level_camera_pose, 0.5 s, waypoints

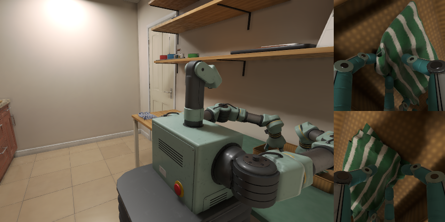R 743 495 814, 37 90 22, -78 44 -45, 51, tips 0 -33 147, 29 17 146, -29 17 146. L 668 495 943, 38 90 22, 78 -44 45, 51, tips 0 33 147, 29 -17 147, -28 -17 146. Base. Camera 546, 0 24 97, 100 -1 0
R686624454537590522422544455051t500500500i500500500m500500500 L667624486538590522578456545051t500500500i500500500m500500500 B500500500

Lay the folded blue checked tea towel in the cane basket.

R671586450533592519420539453050 L651586483534592520579461547050t500500501i501500500m499499500
